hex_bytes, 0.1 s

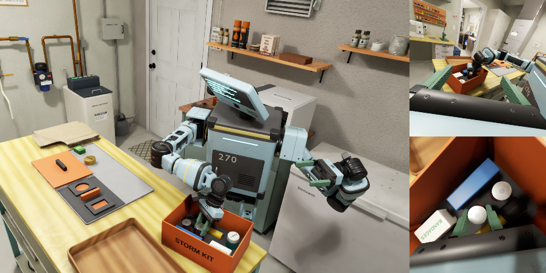R 58 843 837, -32 92 -22, -50 4 87, 36. L 442 586 904, -98 8 -16, -16 -4 99, 110. Base. Camera 1890, 4 45 89, 100 -9 0

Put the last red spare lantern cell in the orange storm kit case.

7F27F78217F08027FBC24800800800800800800000800800800
